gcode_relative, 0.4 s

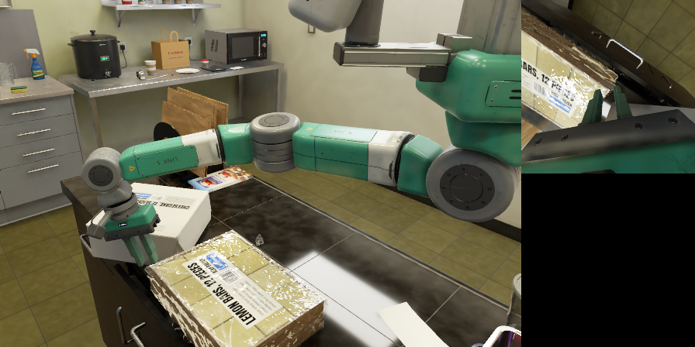R 584 -132 103, -28 2 -96, 96 -6 -28, 21. Base. Camera 323 549 641, 2 -90 -43, -100 -3 1

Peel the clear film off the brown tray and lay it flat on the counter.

G91 G1 X-3.2 Y0.5 Z-5.9
